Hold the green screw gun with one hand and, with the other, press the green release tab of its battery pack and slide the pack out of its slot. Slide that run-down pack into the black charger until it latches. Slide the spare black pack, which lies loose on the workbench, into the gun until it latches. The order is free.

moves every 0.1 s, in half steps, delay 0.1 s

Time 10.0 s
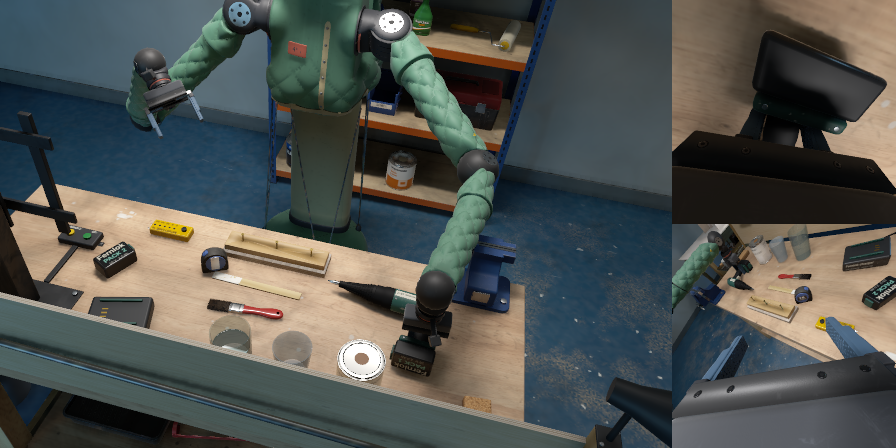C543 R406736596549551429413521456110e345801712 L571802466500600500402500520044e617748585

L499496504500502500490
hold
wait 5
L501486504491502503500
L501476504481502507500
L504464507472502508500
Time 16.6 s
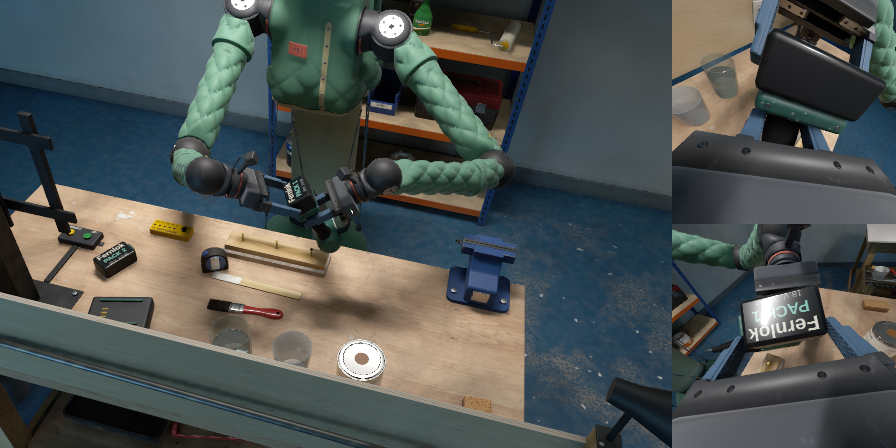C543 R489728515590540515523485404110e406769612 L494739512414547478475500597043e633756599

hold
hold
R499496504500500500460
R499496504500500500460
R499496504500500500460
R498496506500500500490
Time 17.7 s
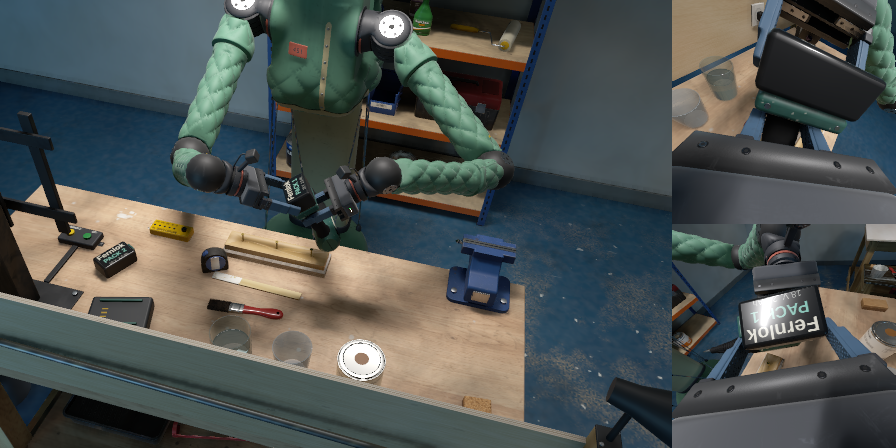C543 R488726515590541514522485404101e405768612 L493738512414546478475499597043e632756599

R484476504
R497492503
L501492504505500497500
hold
hold
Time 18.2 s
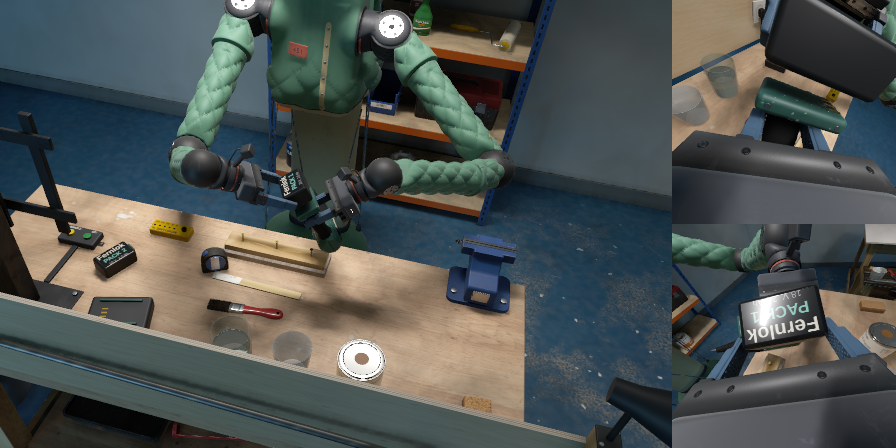C543 R487724515590541514522485404101e405766611 L494739512414547478475499597043e633756599

L498494506
hold
hold
hold
R482472503501502498500
R466454500502506501500
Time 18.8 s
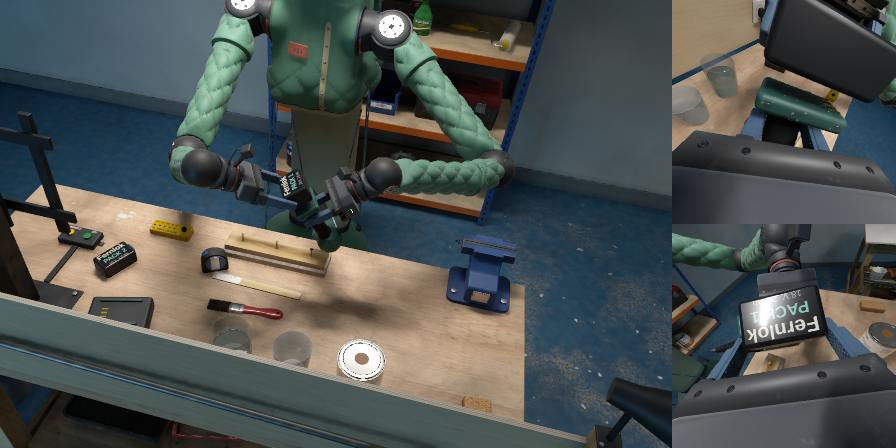C543 R487724515590541514522485404101e405766611 L494739512414547478475499597043e633756599

R458472493505518504500
R457502485507530504500
R456516480507534504500e476516516
R456520480508536507500e476514516
R458520481508536507500e474512517
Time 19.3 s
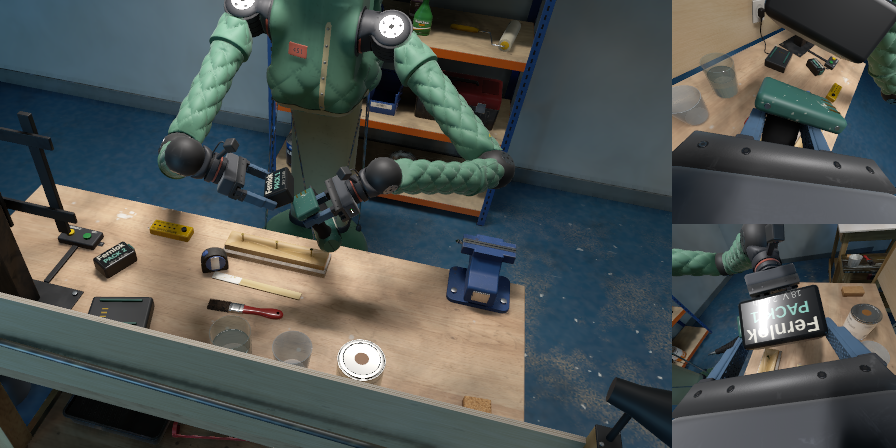C543 R475722511590544496500492400101e395768615 L494739512414547478475499597043e633756599

R455520482508534507500e474510517
R455524482508536507500
R455524482506534506500
R453526482508534507500
R453528482508536507500
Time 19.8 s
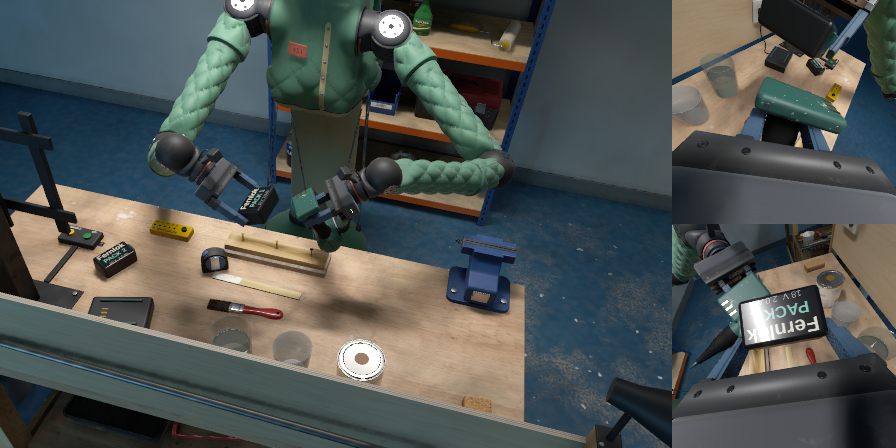C543 R463730505580552471467499406101e385771622 L494739512414547478475499597043e633756599

R455530482506536506500
R453534483506536506500e490512514
R453536483508534507500e494512513
R455536484508534507500e493508510
R455540484508536507500e493508508
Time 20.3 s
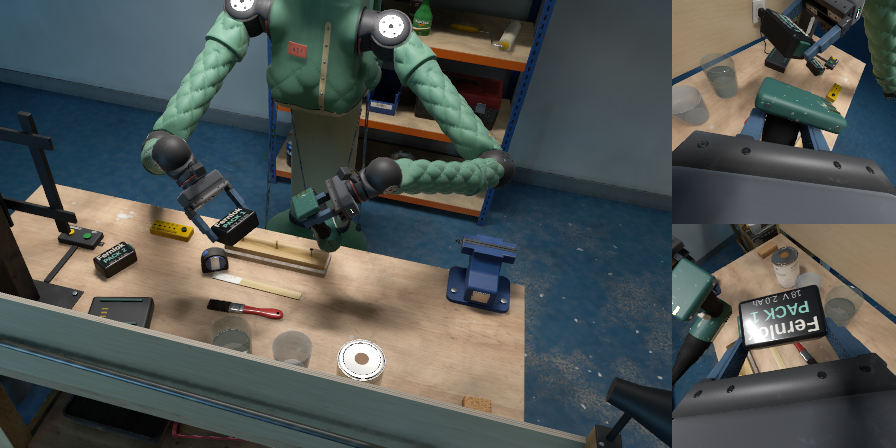C543 R451740499562561451437503423101e379774627 L494739512414547478475499597043e633756599

R452542485508534507500e495510509
R450542485508534507500e498508508
R452540485506534508500e501506504
R450542487508536509500e503506503
R448542486508536507500
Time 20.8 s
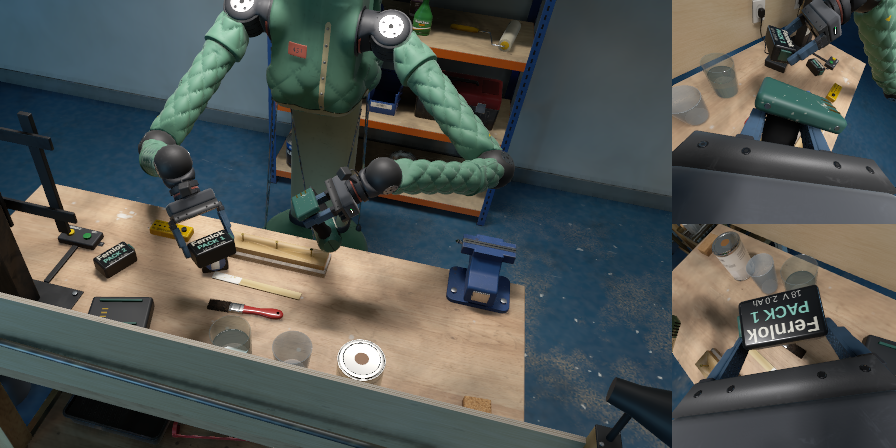C543 R439752494541568440416502446101e376776630 L494739512414547478475499597043e633756599

R436546483508534507500
R424552481509534505500
R414554480508532502500
R406554478506530502500
R406550478506526502500e505500497
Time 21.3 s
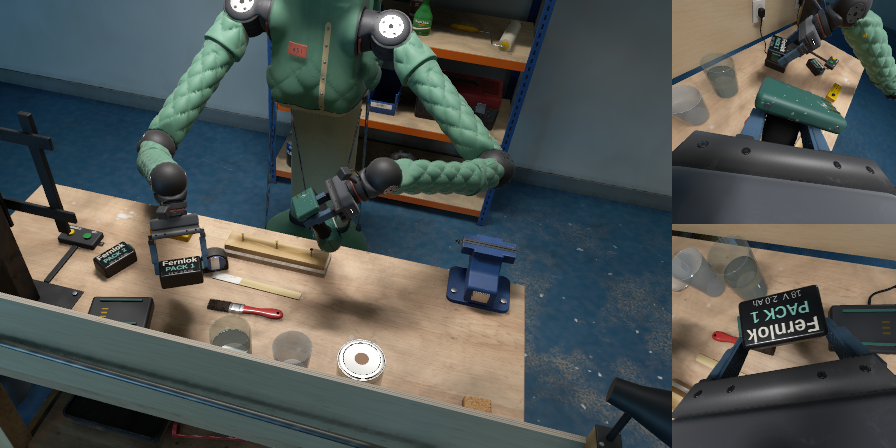C543 R418769487515576436402501479101e373778633 L494739512414547478475499597043e633756599

R414546480506522502500e508498494
R435534486504516501500e507496492
R456520493502510501500
R476506497499506502500
R487498500
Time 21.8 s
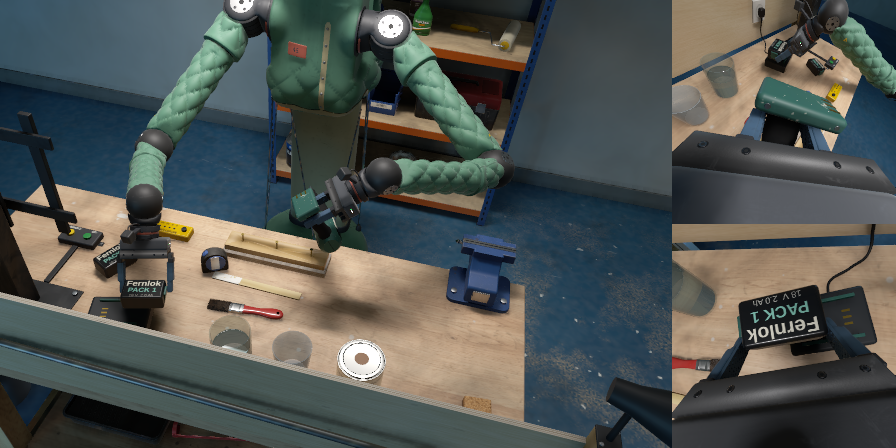C543 R400780482504579439400501495101e373778634 L494739512414547478475499597043e633756600

hold
hold
hold
R480506502
R460518500500500500500
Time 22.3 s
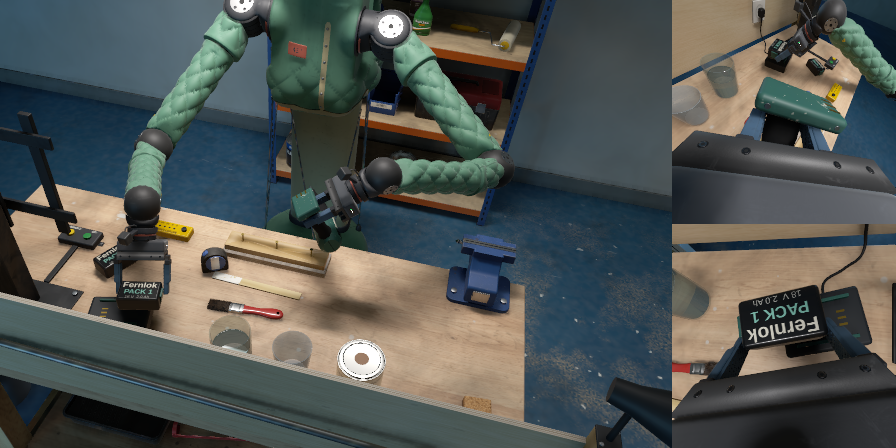C543 R399780482503579438400500496101e372778634 L494739512414547478475499597043e633756599

R450524499
R456522501
R468522503
R480518502
R487516502
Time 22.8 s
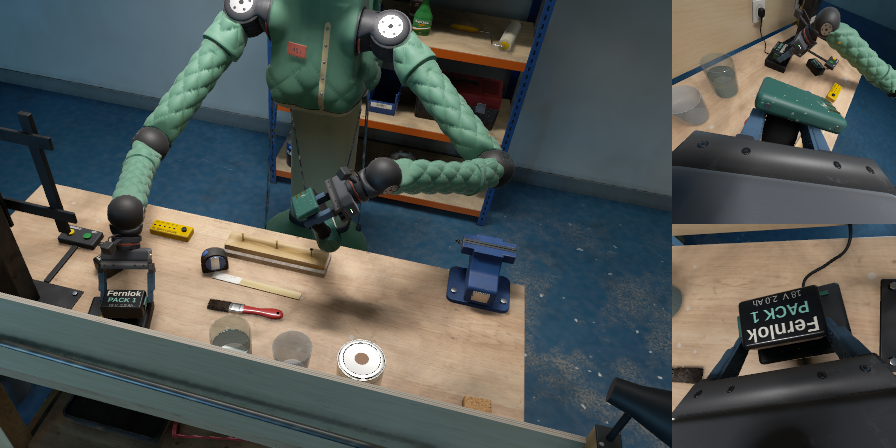C543 R388789481503579439400500496101e369778637 L494739512414547478475499597043e633756600

R487514502
R486506504
R484500504
R482502503
R480502502
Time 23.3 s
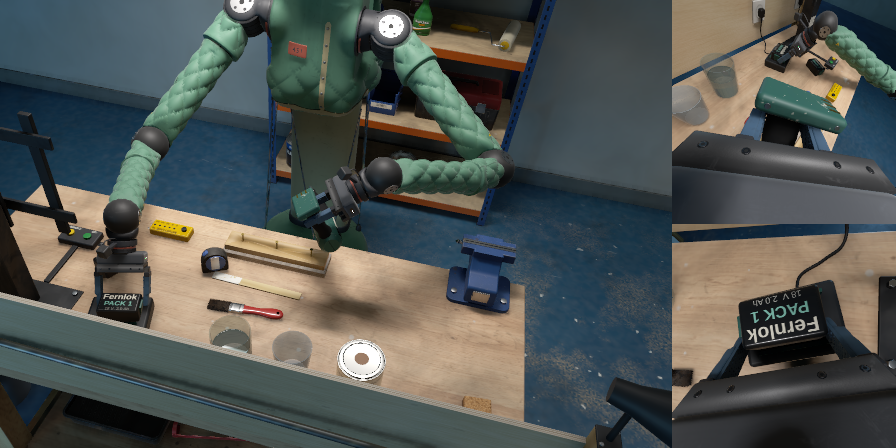C543 R385791481503579438400500496101e368778638 L494739512414547478475499597043e633756599

R480502502
R480502502
hold
R487504502
R489504503
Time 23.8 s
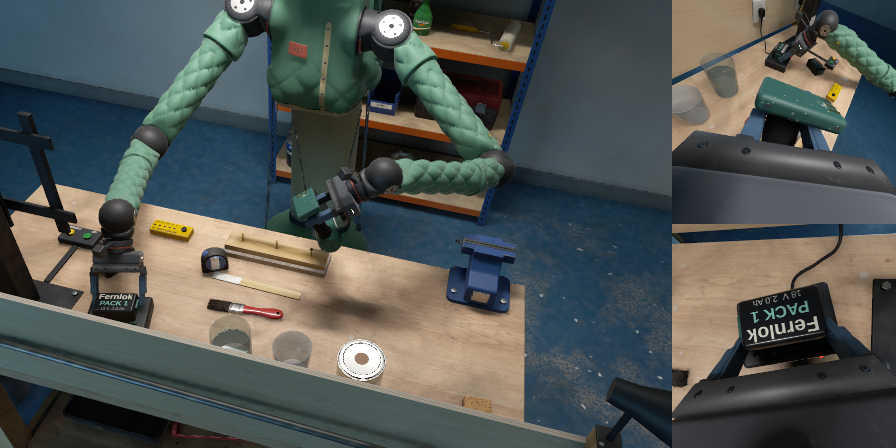C543 R383790481503579438400500495101e367778638 L494739512414547478475499597043e633756599

hold
hold
R495500503
R499498502500500500510
hold
R499498504
